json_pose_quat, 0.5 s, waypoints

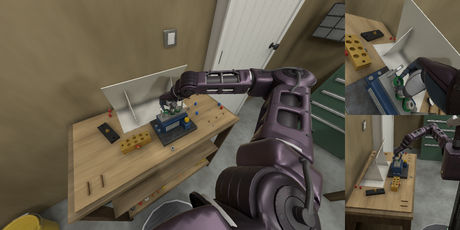R 464 -227 157, 1 1 -100, 94 33 1, 13, tips 13 21 104, 13 56 105, 6 38 54, -8 35 48, -18 34 44. Base. Head -32 47. Camera 118 -45 541, 58 -36 -73, -53 -85 0
{"arm": {"position": [0.464, -0.227, 0.157], "rotation": [0.001, 0.579, 0.815, 0.005], "gripper": 0.013, "thumb": [0.013, 0.021, 0.104], "index": [0.013, 0.056, 0.105], "middle": [0.006, 0.038, 0.054], "ring": [-0.008, 0.035, 0.048], "little": [-0.018, 0.034, 0.044]}, "base": [0.000, 0.000, 0.000], "head": [-0.558, 0.819]}

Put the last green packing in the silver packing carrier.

{"arm": {"position": [0.464, -0.227, 0.142], "rotation": [0.004, 0.579, 0.815, 0.007], "gripper": 0.000, "thumb": [0.013, 0.028, 0.102], "index": [0.014, 0.048, 0.103], "middle": [0.005, 0.037, 0.055]}, "base": [0.000, 0.000, -0.001]}
